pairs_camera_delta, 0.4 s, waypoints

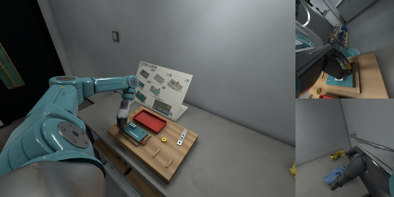R 443 344 103, -16 -2 99, 97 -18 15, 96, tips 15 -12 123, 21 106 124, 4 106 125. L -121 138 663, 0 83 55, 17 -55 82, 17, tips 15 -32 124, 24 -64 125, 6 -64 124. Base. Head 55 34. Camera 570, 0 -83 -55

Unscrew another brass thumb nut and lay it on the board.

R: position x=+0 y=+0 z=+0 | L: position x=-1 y=+0 z=-1 rotation rx=+0.1 ry=-43.9 rz=-29.0 grip=-16 thumb thumb_x=+3 thumb_y=-18 thumb_z=-6 index index_x=-1 index_y=+7 index_z=-2 middle middle_x=+0 middle_y=+9 middle_z=-3 | head pan=-0.1 tilt=+0.0
